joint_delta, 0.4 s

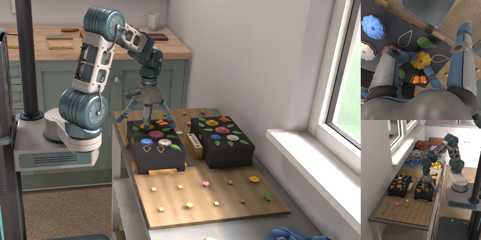R joints 71 -113 13 117 0 50 -31, 365 68 116, 0 0 -100, 30 95 0, 31, tips 0 -26 156, 109 0 150, 0 24 155, -98 0 156. Torso joints 535. Base. Camera 45 -1431 837, 26 87 -42, 96 -26 7

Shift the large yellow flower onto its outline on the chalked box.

R500501502501499497500506t500497502i508500494m500503501r489500493 B500500500
